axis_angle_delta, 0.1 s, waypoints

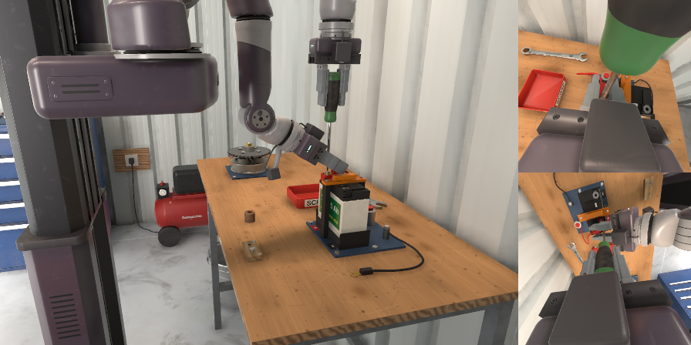R 398 -12 303, -2 1 -100, -100 4 2, 30. L 422 -14 156, 84 1 -54, 1 -100 -1, 21. Base. Camera 63 -733 395, 23 92 -31, 97 -24 -1

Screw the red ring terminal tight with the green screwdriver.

right position: 0.0 0.0 0.1; rotation: 0.43 0.47 0.77 0.2; gripper: 0.0
left position: 0.0 0.0 0.0; rotation: 0.06 -0.49 -0.87 0.8
base: 0.0 -0.1 0.0
